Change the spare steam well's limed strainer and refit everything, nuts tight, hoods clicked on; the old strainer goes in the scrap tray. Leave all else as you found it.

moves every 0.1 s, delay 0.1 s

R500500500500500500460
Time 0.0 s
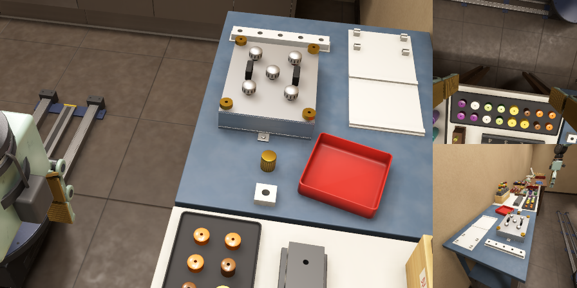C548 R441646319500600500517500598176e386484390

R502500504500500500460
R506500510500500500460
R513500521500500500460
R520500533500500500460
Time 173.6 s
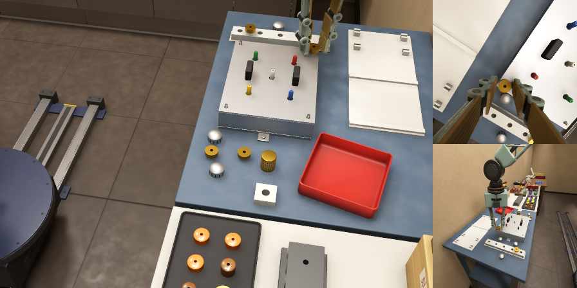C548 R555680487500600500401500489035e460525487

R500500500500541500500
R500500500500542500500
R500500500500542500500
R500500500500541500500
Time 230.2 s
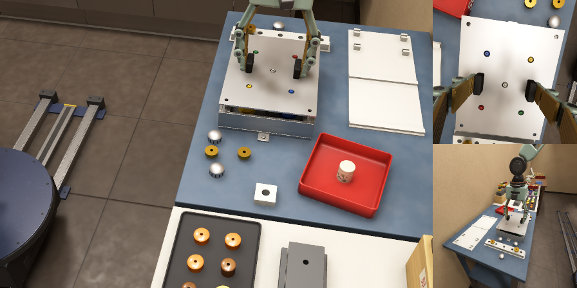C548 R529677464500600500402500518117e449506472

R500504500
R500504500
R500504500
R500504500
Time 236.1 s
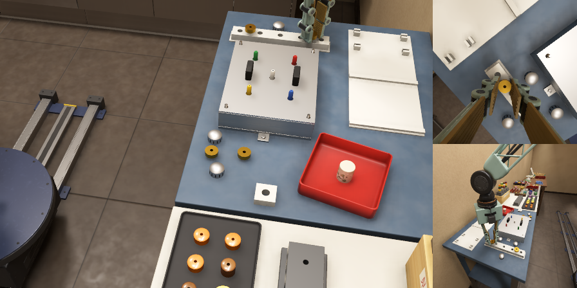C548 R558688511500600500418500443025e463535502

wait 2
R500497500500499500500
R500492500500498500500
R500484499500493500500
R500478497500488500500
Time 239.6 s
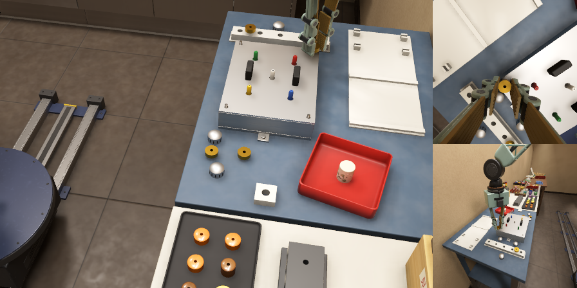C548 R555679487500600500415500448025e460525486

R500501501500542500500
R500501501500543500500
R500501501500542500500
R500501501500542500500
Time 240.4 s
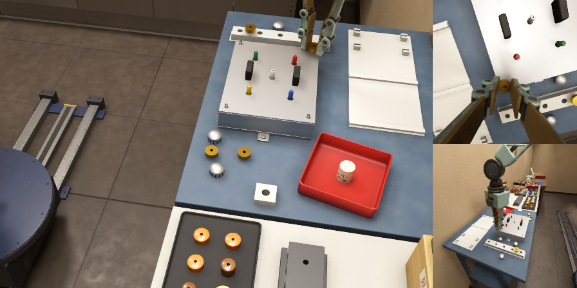C548 R555679487500600500423500563025e460525487

R501501501500542500500
R501501501500542500500
R501501501500542500500
R501501500500541500500
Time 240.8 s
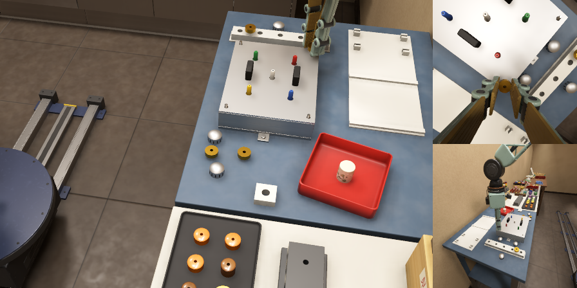C548 R555679487500600500473500596025e460525487

R501501500500542500500
R501501500500542500500
R501501500500542500500
R501501500500542500500
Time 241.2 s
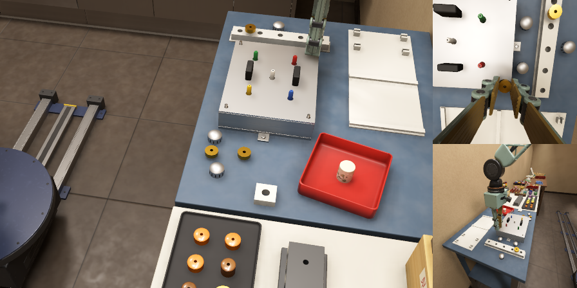C548 R555679487500600500533500594025e460525487

R501501500500542500500
R501501500500542500500
R501501500500542500500
R501501500500542500500
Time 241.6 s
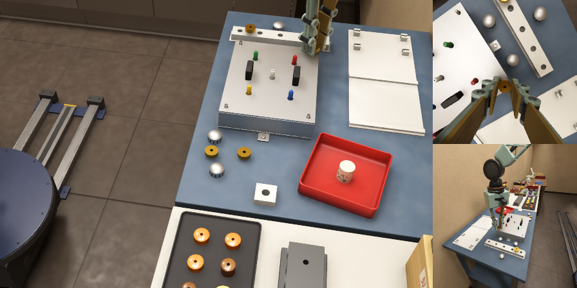C548 R555679487500600500582500558025e460525487

R501501499500542500500
R500501499500542500500
R500501499500542500500
R500501499500542500500
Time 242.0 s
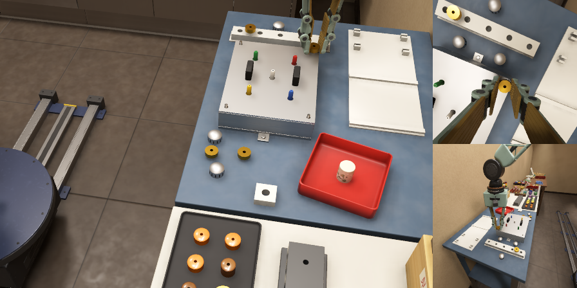C548 R555680487500600500600500500025e460525487

R500501499500542500500
R500501499500542500500
R500501499500541500500
R500501499500541500500
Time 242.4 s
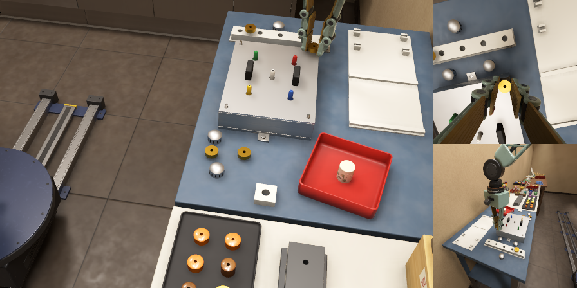C548 R555680487500600500582500443025e460525487

R500501499500542500500
R499501500500542500500
R499501500500536500500
R499501500500520500500
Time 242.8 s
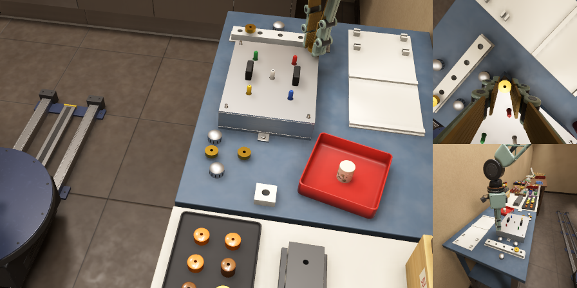C548 R555680487500600500535500406025e460525487

hold
hold
R500500500500500500500
hold
hold
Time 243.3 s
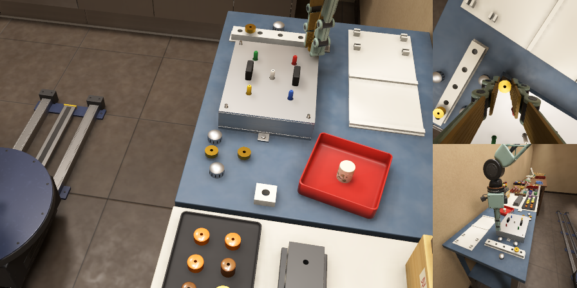C548 R555680487500600500524500403025e460525487

hold
R500500500500500500510
hold
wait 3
R500500500500489500500
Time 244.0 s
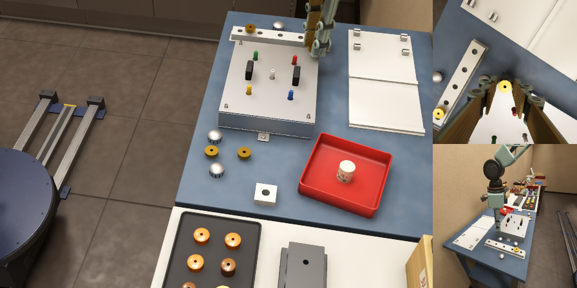C548 R555680487500600500524500403035e460525487

R500501500500474500500
R499501500500464500500
R499501500500460500500
R500500500500459500500
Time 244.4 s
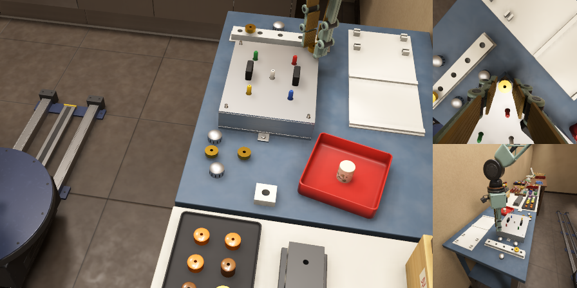C548 R555680487500600500553500415035e460525487

R500500500500458500500
R500500500500458500500
R500500500500459500500
R500500500500459500500
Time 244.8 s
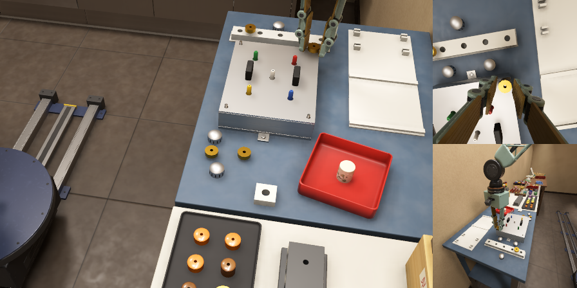C548 R555680487500600500592500460035e460525487

R500500500500458500500
R500500500500458500500
R500500500500458500500
R500500500500459500500
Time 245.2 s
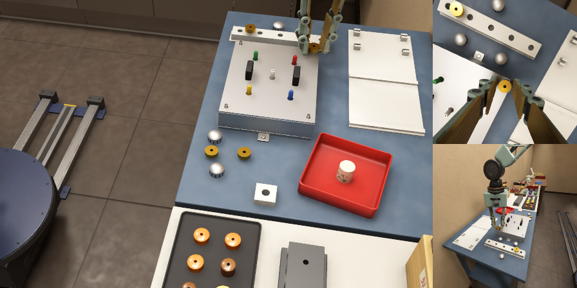C548 R555680487500600500598500520035e460525487

R500500500500458500500
R500500500500458500500
R500500500500458500500
R500500500500459500500
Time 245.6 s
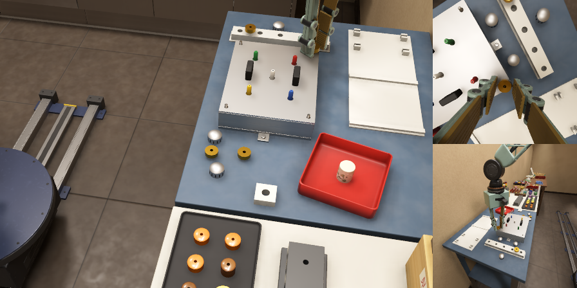C548 R555680487500600500568500573035e460525487

R500500500500458500500
R500500500500458500500
R500500500500458500500
R500500500500459500500
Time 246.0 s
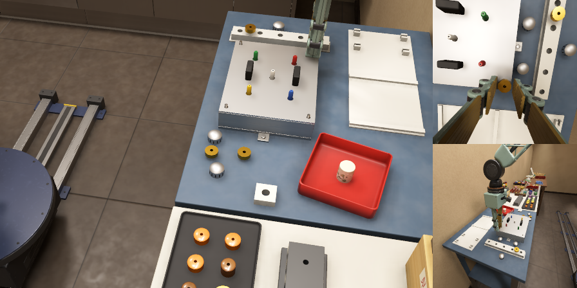C548 R555680487500600500514500599035e460525486

R500500500500459500500
R500500500500458500500
R500500500500458500500
R500500500500459500500
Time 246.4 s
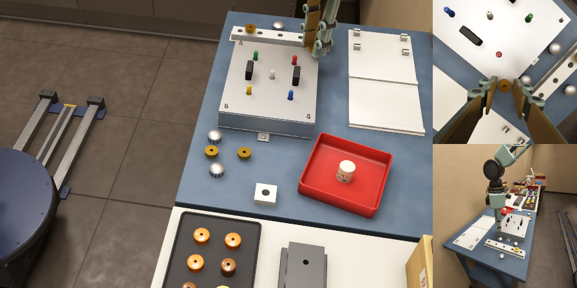C548 R555680487500600500455500589035e460525486

R500500500500459500500
R500500500500458500500
R500500500500458500500
R500500500500458500500
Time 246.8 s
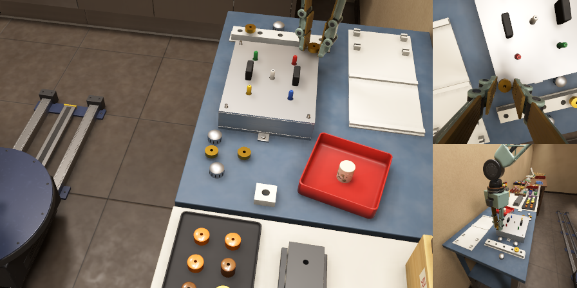C548 R555680487500600500412500548035e460525487

R500500500500458499500
R500500500500458500479
R500500500500469500500
R500500500500486500500
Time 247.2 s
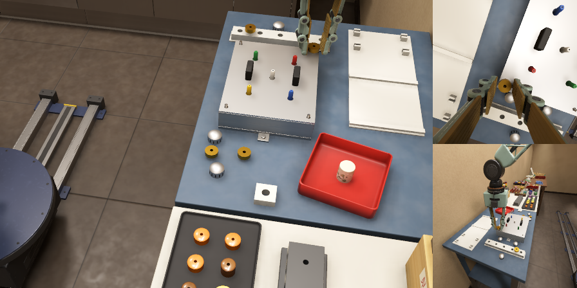C548 R555680487500600500401500488035e460525487

hold
hold
hold
hold
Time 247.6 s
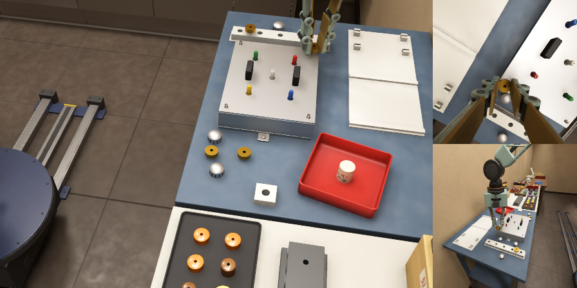C548 R555680487500600500403500475025e460525487

R500500500500511500500
R500500500500527500500
R500500500500538500500
R500500500500541500500
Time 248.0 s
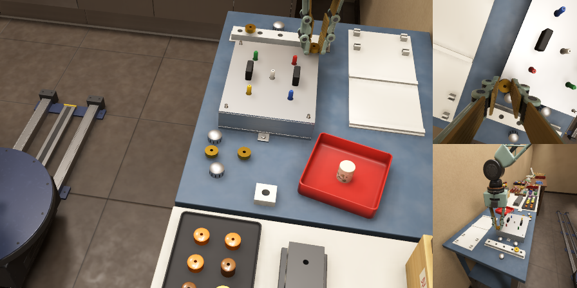C548 R555680487500600500400500500025e460525487

R500500500500542500500
R500500500500542500500
R500500500500542500500
R500500500500542500500
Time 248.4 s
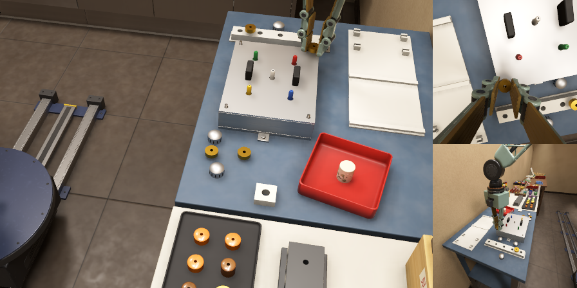C548 R555680487500600500418500558025e460525487

R500500500500542500500
R500500500500541500500
R500500500500542500500
R500500500500542500500
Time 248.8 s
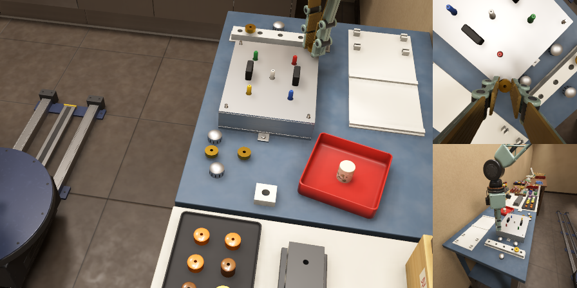C548 R555680487500600500466500594025e460525487

R500500500500542500500
R500500500500541500500
R500500500500542500500
R500500500500542500500
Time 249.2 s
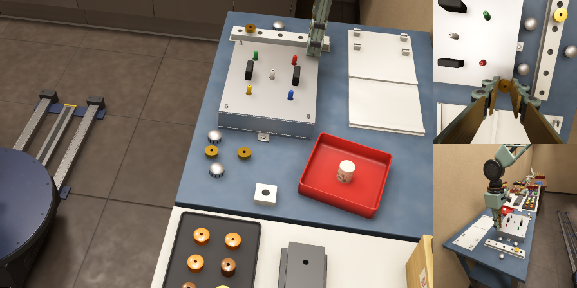C548 R555680487500600500526500596025e460525486

R500500500500542500500
R500500500500541500500
R500500501500542500500
R500500501500542500500
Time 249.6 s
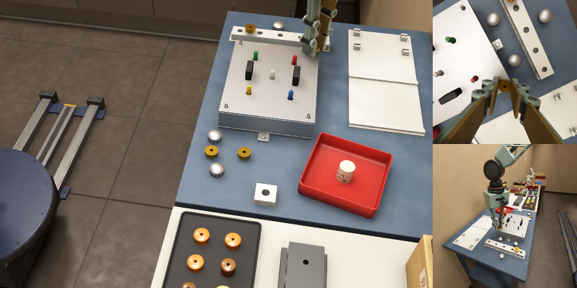C548 R555680487500600500582500557025e460525487

R500500501500541500500
R500500500500541500500
R500500500500542500500
R500500500500542500500
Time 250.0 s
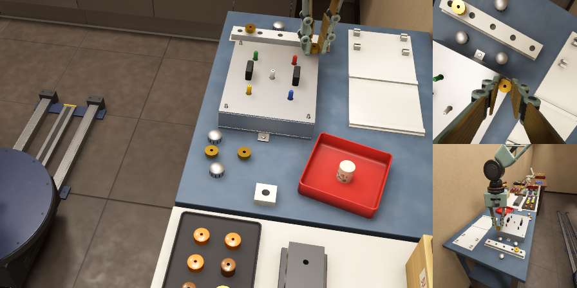C548 R555680487500600500600500500025e460525487

R500500501500542500500
R500500501500542500500
R500500501500542500500
R500500500500542500500
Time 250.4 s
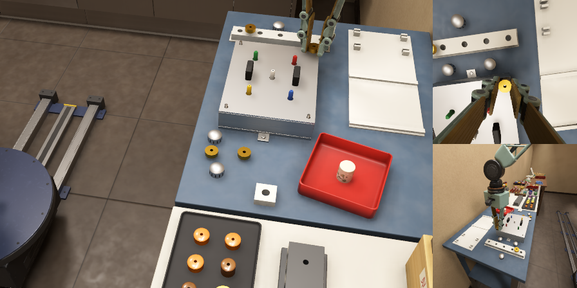C548 R555680487500600500582500443025e460525487

R500500500500542500500
R500500500500542500500
R500500501500541500500
R500500501500528500500
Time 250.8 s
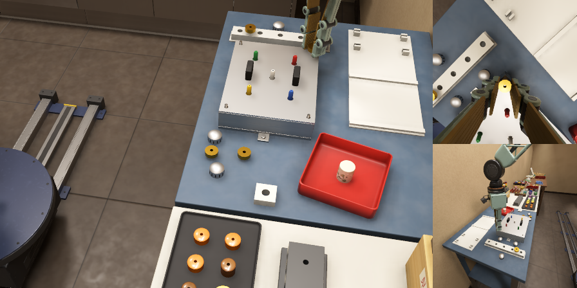C548 R555680487500600500541500409025e460525487

hold
hold
hold
R500500500500500500510
hold
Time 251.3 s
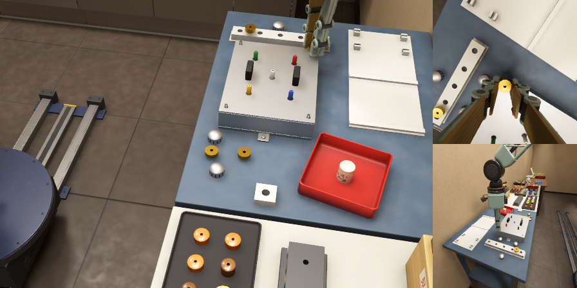C548 R555680487500600500525500403025e460525487

hold
hold
R500500500500493500500
R500500500500478500500
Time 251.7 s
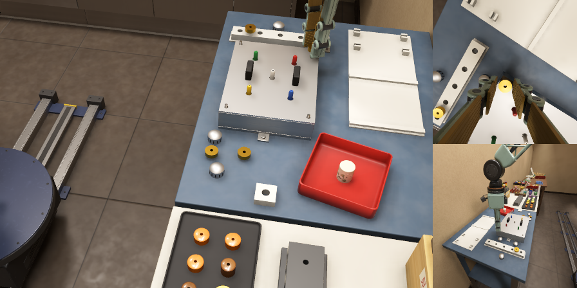C548 R555680487500600500525500403035e460525487

R500500500500465500500
R500500500500459500500
R500500500500458500500
R500500500500458500500
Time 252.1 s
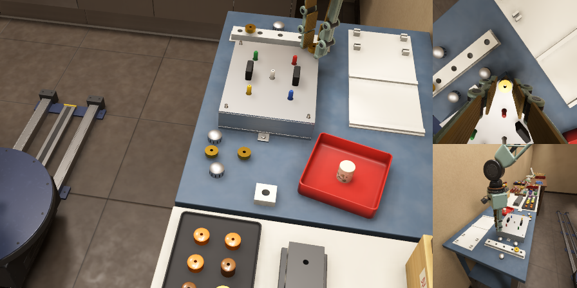C548 R555680487500600500563500422035e460525487

R500500500500458500500
R500500500500458500500
R500500500500458500500
R500500500500458500500
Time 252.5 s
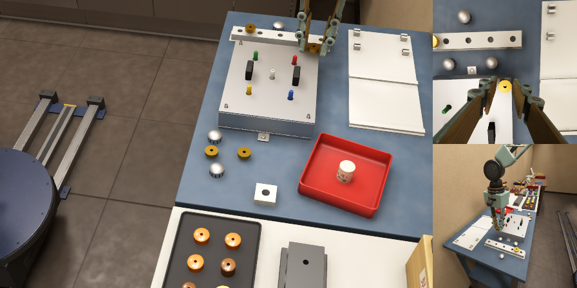C548 R555680487500600500596500473035e460525487

R500500500500459500500
R500500500500458500500
R500500500500458500500
R500500500500458500500
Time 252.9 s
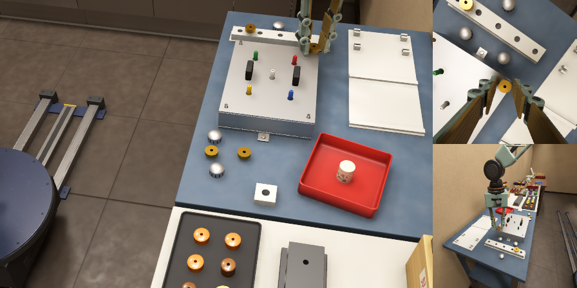C548 R555680487500600500594500533035e460525487

R500500500500458500500
R500500500500458500500
R500500500500458500500
R500500500500459500500
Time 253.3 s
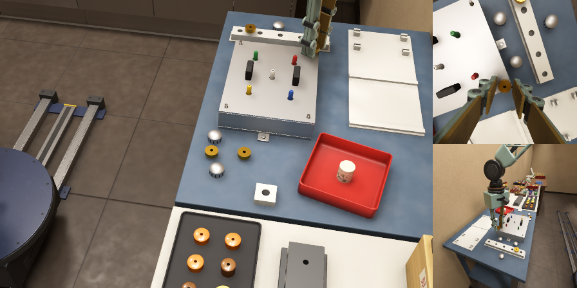C548 R555680487500600500551500586035e460525486

R500500500499459500500
R500500500499458500500
R500500500500458500500
R500500500500459500500
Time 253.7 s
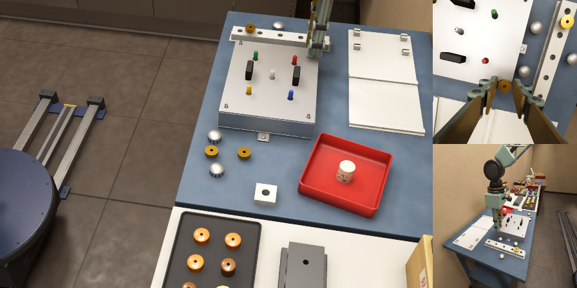C548 R555680487500600500501500600035e460525487

R500500500500459500500
R500500500500458500500
R500500500500458500500
R500500500500458500500
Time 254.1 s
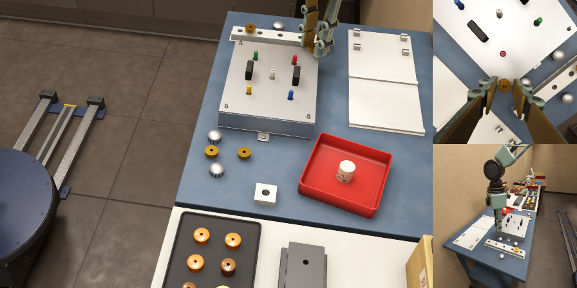C548 R555680487500600500443500582035e460525487

R500500500500458500500
R500500500500458500500
R500500500500459500500
R500500500500459500500
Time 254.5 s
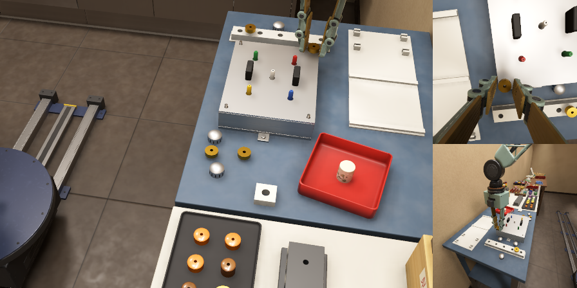C548 R555680487500600500406500534035e460525487

R500500500500458500500
R500500500500467500479
R500500500500484500500
hold
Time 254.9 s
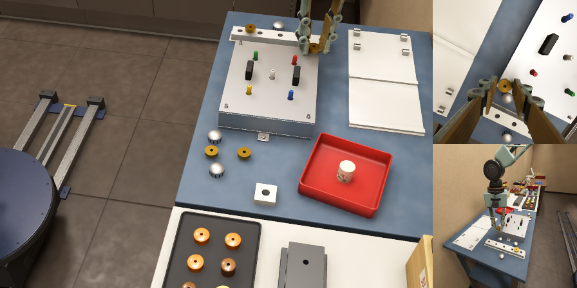C548 R555680487500600500402500479035e460525487

hold
hold
hold
R500500500500509500500
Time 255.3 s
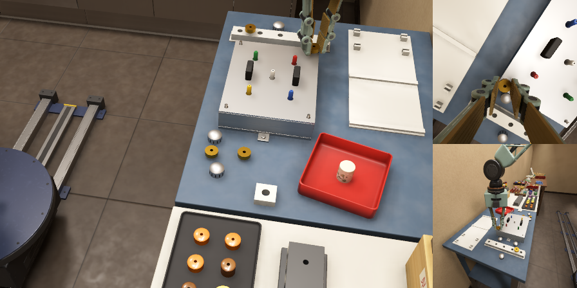C548 R555680487500600500403500475025e460525487

R500500500500525500500
R500500500500537500500
R500500500500542500500
R500500500500542500500
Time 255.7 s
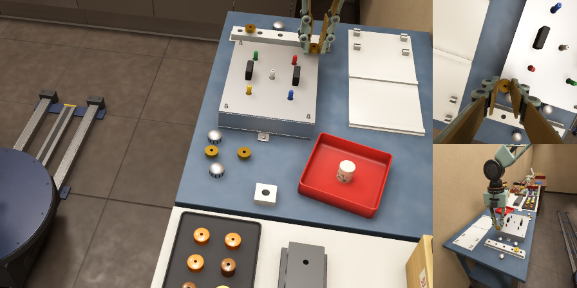C548 R555680487500600500401500514025e460525487

R500500500500542500500
R500500500500542500500
R500500500500542500500
R500500500500542500500
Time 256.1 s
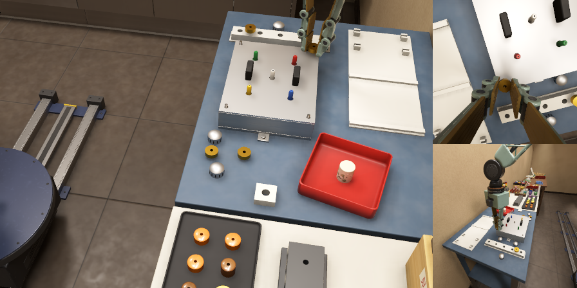C548 R555680487500600500427500568025e460525487

R500500500500542500500
R500500500500541500500
R500500500500541500500
R500500500500542500500
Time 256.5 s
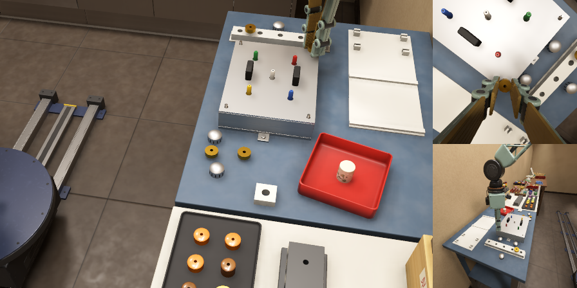C548 R555680487500600500479500598025e460525487

R500500500500542500500
R500500500500542500500
R500500500500542500500
R500500500500542500500
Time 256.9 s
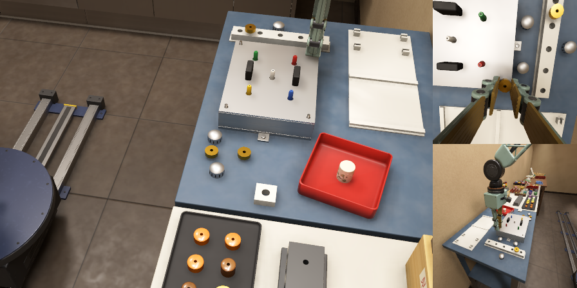C548 R555680487500600500532500595025e460525487

R500500501500542500500
R500500501500542500500
R500500501500542500500
R500500500500541500500
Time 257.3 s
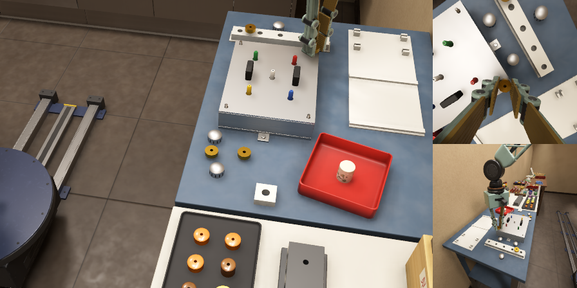C548 R555680487500600500585500552025e460525487

R500500500500541500500
R500500501500542500500
R500500501500542500500
R500500501500542500500
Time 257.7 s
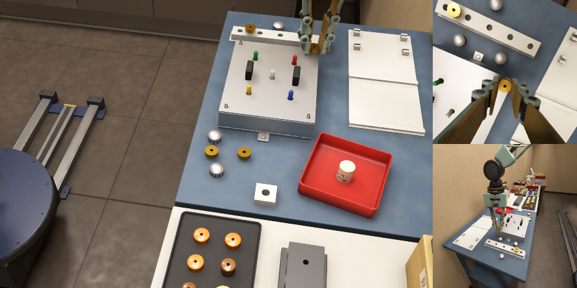C548 R555680487500600500600500502025e460525487

R500500501500542500500
R500500501500542500500
R500500501500541500500
R500500501500541500500
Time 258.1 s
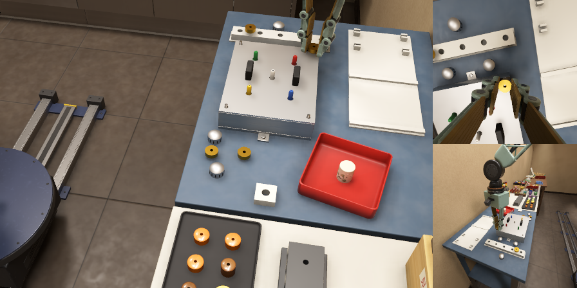C548 R555680487500600500583500444025e460525487

R500500501500542500500
R500500501500542500500
R501500501500530500500
hold
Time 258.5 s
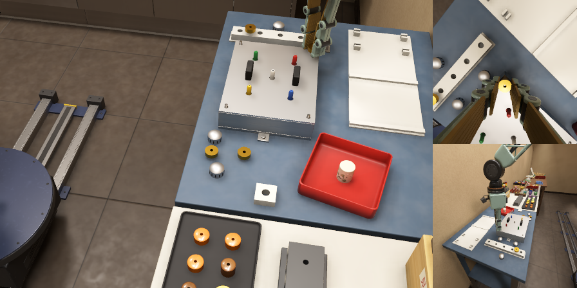C548 R555680487500600500536500407025e460525487

R501500500500502500500
hold
R501500501500500500510
hold
hold
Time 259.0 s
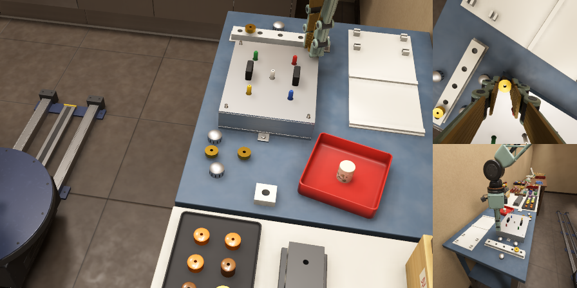C548 R555680487500600500524500403025e460525487

R500500500
R499500499500499500500
R500500500500488500500
R500500500500471500500
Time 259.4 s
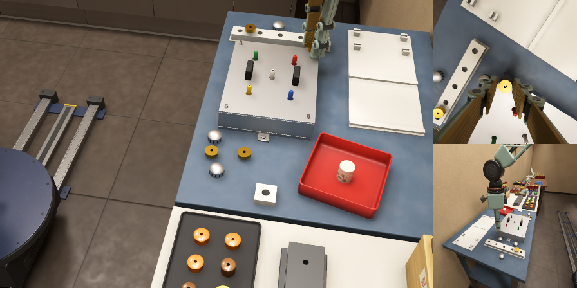C548 R555680487500600500525500403035e460526487

R500500500500461500500
R500500500500458500500
R500500500500459500500
R500500500500459500500
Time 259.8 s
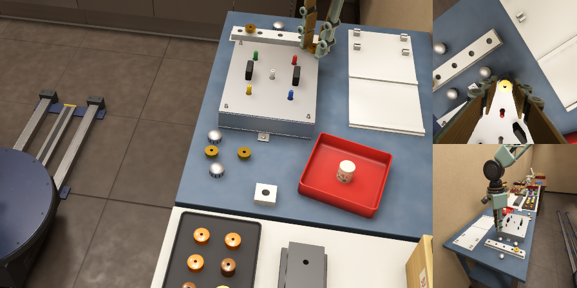C548 R555680487500600500568500426035e460525487

R500500500500459500500
R500500500500459500500
R500500500500459500500
R500500500500458500500
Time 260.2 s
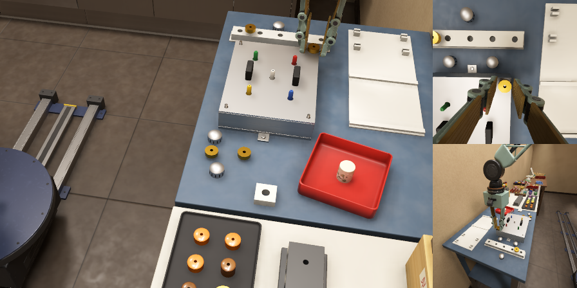C548 R555680487500600500597500477035e460525487

R500500500500459500500
R500500500500459500500
R500500500500459500500
R500500500500459500500
